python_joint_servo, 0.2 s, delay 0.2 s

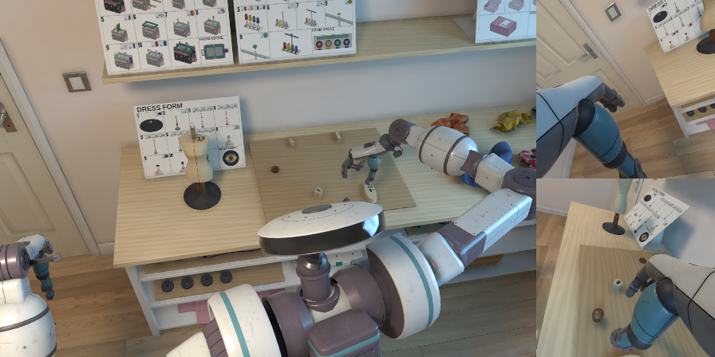R joints 136 82 -118 98 126 -55 -42, 635 -466 924, -15 17 -97, 68 73 2, 43, tips 21 14 153, 22 101 155, 9 55 93. L joints 27 60 46 120 71 -103 7, 503 597 1106, 0 0 -100, -100 0 0, 119, tips 22 14 152, 30 -130 154, 6 -130 154. Torso joints 410. Base. Camera -305 301 2150, 63 -27 -73, -38 -92 1
right.servo_j([2.367, 1.429, -2.051, 1.708, 2.203, -0.954, -0.735])
right.gripper.move(0.043)
right.move_thumb(0.021, 0.014, 0.153)
right.move_index(0.022, 0.101, 0.155)
right.move_middle(0.009, 0.055, 0.093)
left.servo_j([0.480, 1.051, 0.798, 2.091, 1.246, -1.803, 0.128])
left.gripper.move(0.119)
left.move_thumb(0.022, 0.014, 0.152)
left.move_index(0.030, -0.130, 0.154)
left.move_middle(0.006, -0.130, 0.154)
torso.move(0.410)
base.move(0.000, 0.000, 0.000)

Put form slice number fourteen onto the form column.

right.servo_j([2.208, 1.316, -1.996, 1.359, 2.394, -1.209, -1.227])
right.move_thumb(0.021, 0.015, 0.153)
right.move_index(0.022, 0.102, 0.155)
right.move_middle(0.009, 0.054, 0.092)
left.servo_j([0.479, 1.050, 0.800, 2.091, 1.246, -1.803, 0.127])
